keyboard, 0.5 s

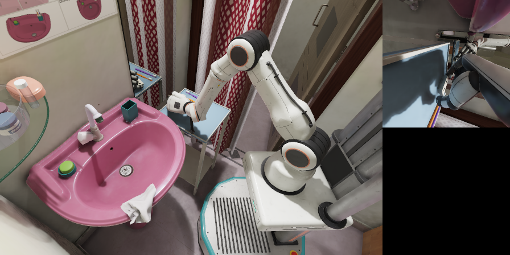R -7 861 923, 18 57 80, -98 0 22, 47, tips 21 19 176, 21 113 178, 9 62 105, -14 57 94, -30 55 85. Base. Camera 1572, 5 75 65, 100 -7 0

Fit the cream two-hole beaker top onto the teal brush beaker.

> x12 thumb 0 9 0 index 0 -9 0
